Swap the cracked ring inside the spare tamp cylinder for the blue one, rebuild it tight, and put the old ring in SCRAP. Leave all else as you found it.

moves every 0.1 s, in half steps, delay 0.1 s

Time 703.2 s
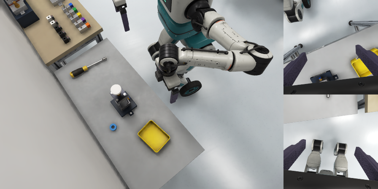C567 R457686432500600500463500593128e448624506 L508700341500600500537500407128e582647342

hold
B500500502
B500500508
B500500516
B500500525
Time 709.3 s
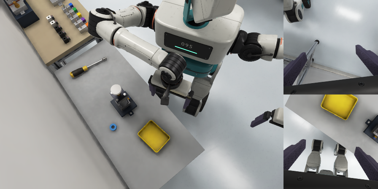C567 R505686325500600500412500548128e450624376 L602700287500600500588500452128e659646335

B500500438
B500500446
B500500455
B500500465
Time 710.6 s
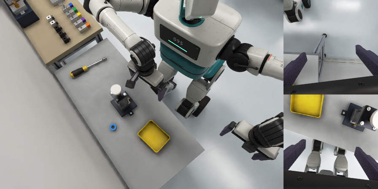C567 R488686335500600500426500567128e445624398 L575700278499600500575500434128e641648313

R484502539498552500500 L465488489474530516500
R478506548496566502500 L447484483468544521488
R469506553496574502500e484474567 L437484482466556525500
R463508553496576500500e486476571 L431486484466564525494
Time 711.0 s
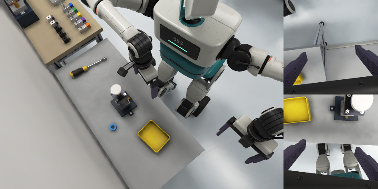C567 R484687344499600497460502592128e441620410 L566697275483597482555494416116e644656314

R457510550496576500500e484484569 L429488488467566527500
R452514548498576500500e484490565 L425490489467564527495
R448516547498576500500e486494563 L423490487463560529500
R442518547498576500500e486498565 L421490487459558530495
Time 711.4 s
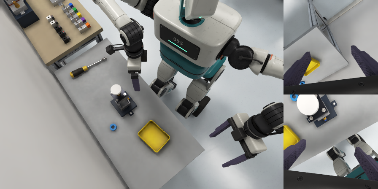C567 R476689354497600495510505599128e439617421 L552695273457587474517480404106e648656319

R436520544498576500500e486502563 L417490488455556532500
R432522544498576500500e489506559 L413490490451554532495
R428524542498576498500e489510557 L410492492447550529500
R422526539498576498500e481522553 L408494498443546529495
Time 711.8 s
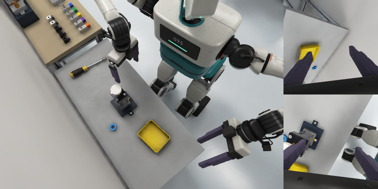C567 R460694365495600496569507572128e435619439 L531692270425561474482444419096e649660319

R416530539500574500500e468542547 L403498509441542529500
R412532538500574500500e464552545 L400502521439540527500
R408534536500576498500e466558543 L399506533436538524500
R407532534500574498491e468560539 L402506541436536524500
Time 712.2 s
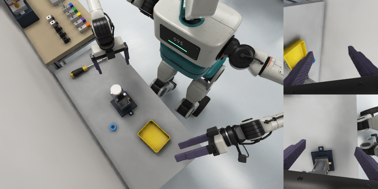C567 R444700373495600497595506530128e429626447 L512692272409537479476414454091e644665312

R415530528500564500500e473558532 L416506545444530523500
R426528523500554500500e482546524 L432504542450522522500
R430526522500550500478e488536519 L440504547452520522500
R420530521500554500500e488540519 L437500553444520525500
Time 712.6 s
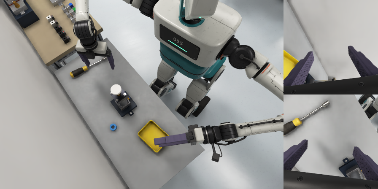C567 R423708379496600500597503476109e423640455 L492693283401510491489401506091e632678299

R408534522498560498482 L435498556437520528500e440586476
R404536521498560498500e489536509 L438496559433518532500e439584482
R408534520500558498479e488534501 L444496559431518534500e435562482
R410534516500554498500 L450494560431520534500e432538478
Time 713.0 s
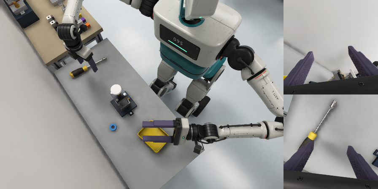C567 R406714384498600500580501440087e421647458 L480692293401490504510412546091e622691295

R416532515498548500488 L456496560433522534500e430522476
R435526510498536500500 L462500563435526532500
R455516506500524500500 L466502567437532528500
R476506502500512502500 L470506568440542521500
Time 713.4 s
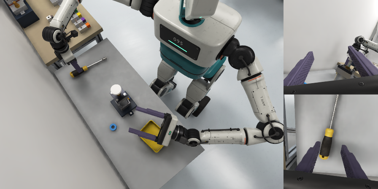C567 R389721387501600500554500416054e419651455 L470691307408473530540452578091e606697290

L474510566441546513500
R500500500 L479512558447546505500
L484512545456542496500
L492508527468532493500
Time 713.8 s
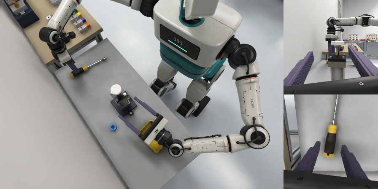C567 R386722387500600500549500413054e419651455 L463693322431488571572494569091e582688284

L497504516480518494500
L497502506490508495500
Le492482497
hold
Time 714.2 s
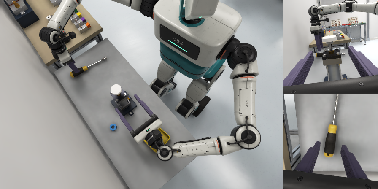C567 R386722387500600500549500413054e419651455 L462694325440500580580500560091e577684283

hold
R502520500
R502540500
R502554502500502500500
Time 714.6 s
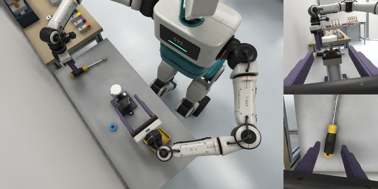C567 R386723387500600500549500413054e419652455 L462694325440500580580500560091e577682283

R502554502e494528501
R502546502
R502534502
R502516500
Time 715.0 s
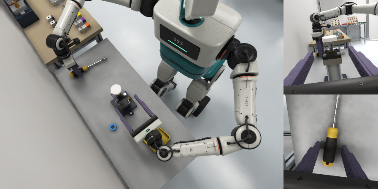C567 R386735388500600500548500413054e418657455 L462694325440500580580500560091e577682283

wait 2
R500500500500500500460
R500500500500500500460
R500500500500500500460
hold
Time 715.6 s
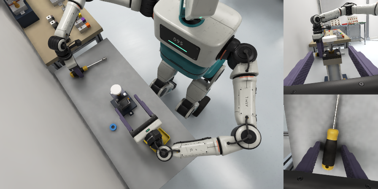C567 R387737388500600500548500413054e418657455 L462694325440500580580500560091e577682283

hold
R500500498500500498467
hold
R500500500500500500500
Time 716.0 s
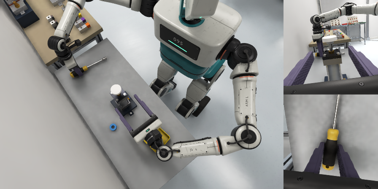C567 R386737388501600500548500413033e418657455 L462694325440500580580500560091e577682283

hold
hold
R502486500502496500500
R506470497502488498500
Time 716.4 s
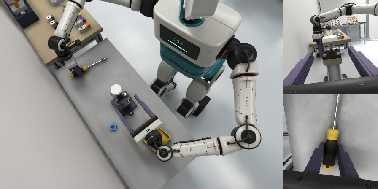C567 R387736388500600500549500413033e418657455 L462694325440500580580500560091e577682283

R515464491502472496500
R521468490504460496500
R527476488504452496500
R529482487504450496500
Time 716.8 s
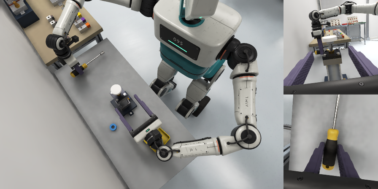C567 R391729386502600503572501430033e418655453 L462694325440500580580500560091e577682283

R529490487502450498500
R529494487500450498500e501492494
R529500487500450498500e501492494
R530504485498450498500
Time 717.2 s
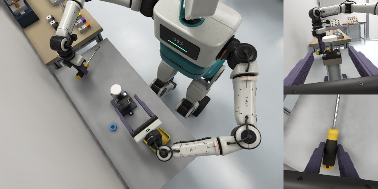C567 R397728383501600504593501462033e418654452 L462694325440500580580500560091e577682283

R530510485498450498500 L500500500
R530516485496452498500
R530524485496454500500
R525530488494458499500
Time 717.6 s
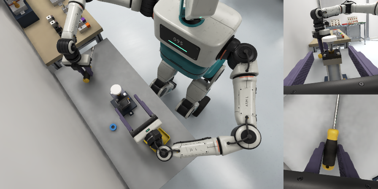C567 R403731380501600502600499495033e417655451 L462694325440500580580500560091e577682283

R517528491496474500500
R506526497498488500521
R502516498
hold
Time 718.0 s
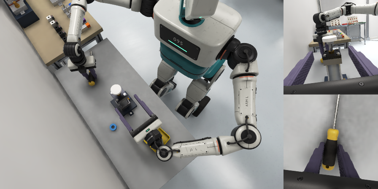C567 R406737378500600500599500513033e417657451 L462694325440500580580500560091e577682283

hold
hold
hold
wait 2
R500480500
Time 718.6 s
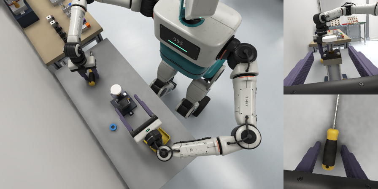C567 R406737378500600500599500512054e417657451 L462694325440500580580500560091e577682283

R500458498504500502500
R501438492516502505500e502462458
R501430486529502509500e503450420
R504436482541502510500e510450388
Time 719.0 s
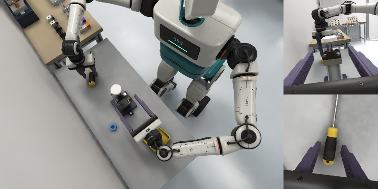C567 R406729377498600505599501512054e417653448 L462694325440500580580500560091e577682283

R504452480549502508500e518462367
R502474480552500507500e525484360
R501498484552500503500e532508364
R499516488544500500500
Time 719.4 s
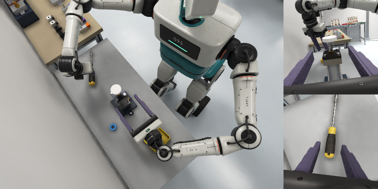C567 R407718373493592538599503512054e421646421 L462694325440500580580500560091e577682283

R499522490534500499500
R500514496520498500500
hold
R498500502500500502500
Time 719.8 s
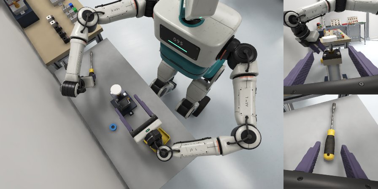C567 R407721371494579561599499512054e427652402 L462694325440500580580500560091e577682283

hold
R498504500
R500518504
R499536510
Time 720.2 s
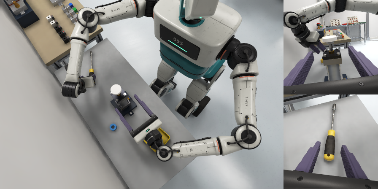C567 R407722371493579561599500512054e427652402 L462694325440500580580500560091e577682283

R497548514498498502500
R497552516
R499542514
R499530510
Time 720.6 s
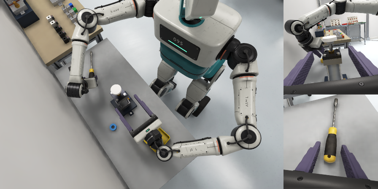C567 R406732375492579561599501513054e424656404 L462694325440500580580500560091e577682283

R500516504
hold
hold
R500500500500500500460
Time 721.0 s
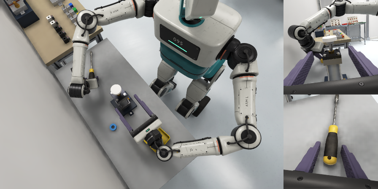C567 R406735375492579561599501513054e424657405 L462694325440500580580500560091e577682283

R500500500500500500460
R500500500500500500460
R500500500500500500460
R500500500500500500467
hold
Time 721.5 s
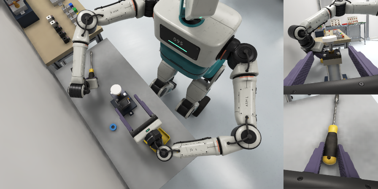C567 R406735375492579561599501513033e424657404 L462694325440500580580500560091e577682283

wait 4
R502480498
R504460496498500500500
R511444485490500501500
R521434472482502500500
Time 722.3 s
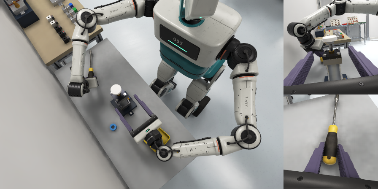C567 R407730375492580559599501513033e424653407 L462694325440500580580500560091e577682283

R529422463474502500500
R538416455468502501500
R544412454464504503500e504446545
R546410456462504501500e506448547
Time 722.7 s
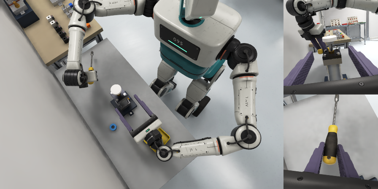C567 R413715367491590543599504511033e424645413 L462694325440500580580500560091e577682283

R546410462460502500500e505454553
R547410464460504500500e505462557
R551408468458504500500e507468559
R553408471456504500500e506472563
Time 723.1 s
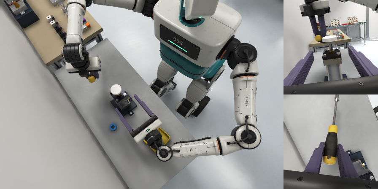C567 R423695358491599513599508507033e425635424 L462694325440500580580500560091e577682283

R556408475454504502500
R558410479452502502500
R560416485452502502500
R561420489452504500500
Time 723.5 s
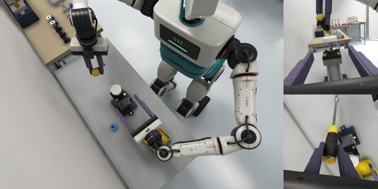C567 R435675353489597478599511501033e426630438 L462694325440500580580500560091e577682283

R561426491450504499500
R561434495452502502500
R560444497454502502500e509508559
R556454499456502500500
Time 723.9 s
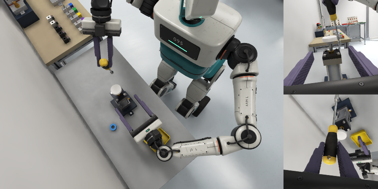C567 R451657351487579440599511493033e428631455 L462694325440500580580500560091e577682283

R544468500466502501500
R530480501478502500500
R516490499490500499500
R504496500
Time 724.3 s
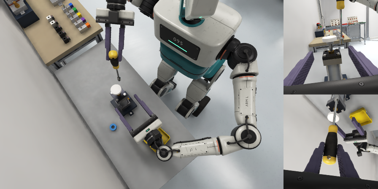C567 R459651351486563424599509489033e428633461 L462694325440500580580500560091e577682283

R500500500500500500500
hold
hold
R503502492500498504500
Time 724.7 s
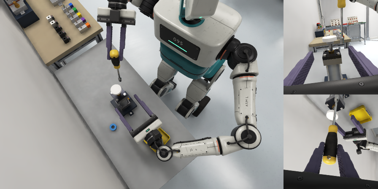C567 R459651351486563424599509489033e428633461 L462694325440500580580500560091e577682283

R508504483497496506500
R510506477497496506500
R508504477497496506500
R508504479497496506500
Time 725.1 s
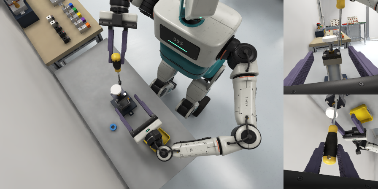C567 R461652347485561422599513492033e428631457 L462694325440500580580500560091e577682283

R508504483499496506500
R505508490
R502510496
R496508500
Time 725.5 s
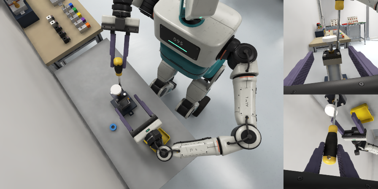C567 R462654344485561422599516493033e428630455 L462694325440500580580500560091e577682283

R492502501
R490500499
R490500499
R488502499
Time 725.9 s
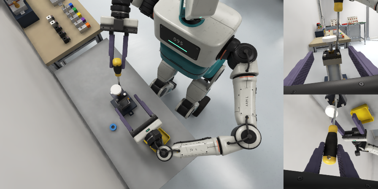C567 R461654344486561422599515494033e428631456 L462694325440500580580500560091e577682283

R488500499
R480500498498500496500
R474500498499502488500
R470502497499502484500
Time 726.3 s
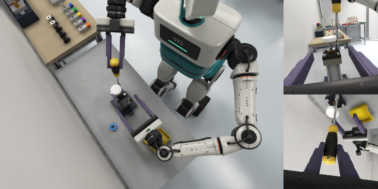C567 R457654344490562422599508494033e426635457 L462694325440500580580500560091e577682283

R476500496501498486500
R486500497501484492500
R496500500500472498500
R500498500498466500500e491526511
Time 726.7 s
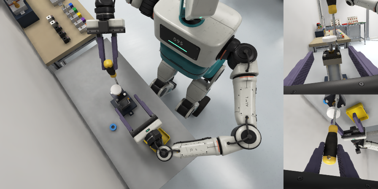C567 R454654343501564423600500502033e424639458 L462694325440500580580500560091e577682283

R500498500498464502500
R502500500500462502500
R500500500500464502500
R500500500498464502500
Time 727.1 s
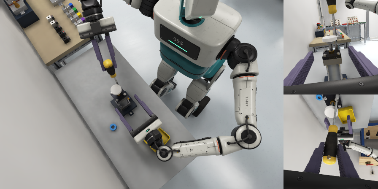C567 R454654343525564427595500532033e422645458 L462694325440500580580500560091e577682283

R500500500498464502500
R500500498500464502500
R500500498500464502500
R500500500498464502500
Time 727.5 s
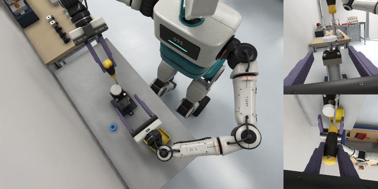C567 R455654343542564435584500554033e420647454 L462694325440500580580500560091e577682283

R500500500498468502500
R500500500498488502500
R500498498498508502500e505494514
R500492500498512502500
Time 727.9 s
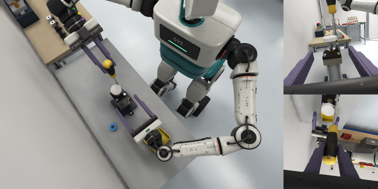C567 R455654344552564442575500567033e419648448 L462694325440500580580500560091e577682283

R500486500
R504486498498508502500
R514486501498516502500
R524490502498526500500
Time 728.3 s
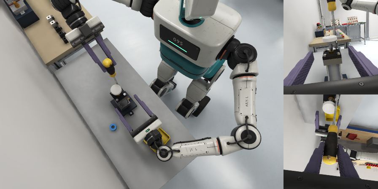C567 R456651343545563437581502559033e420646451 L462694325440500580580500560091e577682283

R532498503498532500500
R532500501498536502500
R532500499498538504500
R527500490497536506500
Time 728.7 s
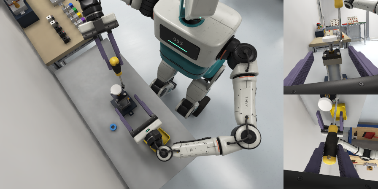C567 R462651344528563427592504539033e422643456 L462694325440500580580500560091e577682283

R522502484495536508500
R518502478497536510500e524442482
R516502473497536510500e531432471
R514504473497532510500
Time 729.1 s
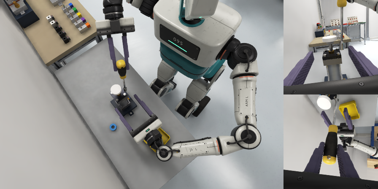C567 R467652339499562421599512509033e428630453 L462694325440500580580500560091e577682283

R512504477497528508500
R505500488498516504500
R502498496
R500500502500500500500
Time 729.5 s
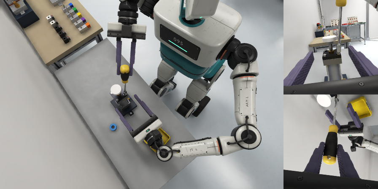C567 R469652336487560421599516496033e432622448 L462694325440500580580500560091e577682283

R500500500
R500502500
R500506502
R500512502
